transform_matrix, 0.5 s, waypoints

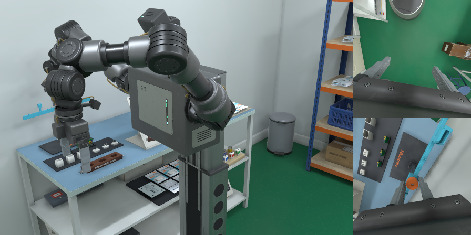R 192 -815 1033, 0 0 -100, 70 -71 0, 35. L 546 204 1232, 0 0 -100, 0 100 0, 110. Base. Camera 889 1057 1703, -59 -72 -38, -77 64 -2
right matrix: 0.713 0.702 -0.001 0.192 0.702 -0.713 -0.001 -0.815 -0.001 0.000 -1.000 1.033; gripper: 0.035
left matrix: -1.000 0.000 0.000 0.546 0.000 1.000 0.000 0.204 0.000 0.000 -1.000 1.232; gripper: 0.110
base: 0.000 0.000 0.000

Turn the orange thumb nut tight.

right matrix: 0.713 0.701 0.001 0.192 0.701 -0.713 0.000 -0.815 0.000 0.001 -1.000 1.033; gripper: 0.000
